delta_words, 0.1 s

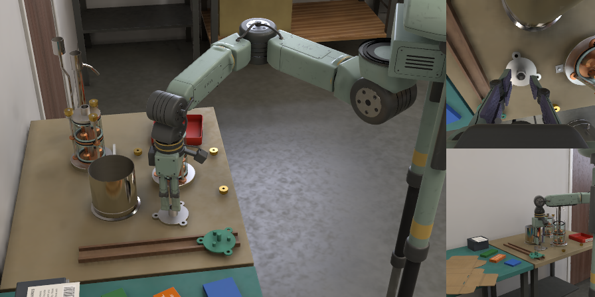R -122 967 1198, 0 100 0, 11 0 99, 35. Base. Camera 1026, 0 57 82, 100 0 0

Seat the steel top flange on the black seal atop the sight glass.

R down 8 away 2 B500500500
